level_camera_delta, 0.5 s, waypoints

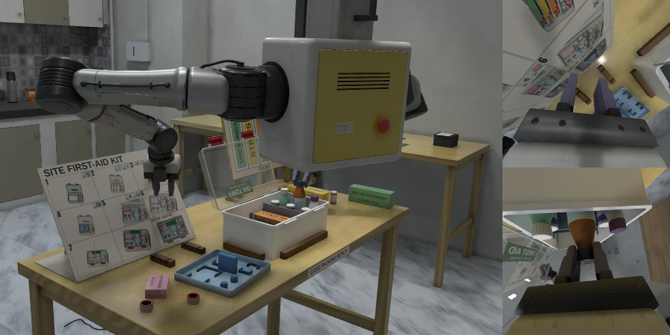R 172 426 1631, -27 71 -65, 92 0 -38, 24. L -233 409 1428, 1 94 34, 100 0 -2, 30. Base. Camera 588, 1 23 97, 100 -3 0

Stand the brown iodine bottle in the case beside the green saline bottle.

R500507500500500500476 L500500500 B500500500
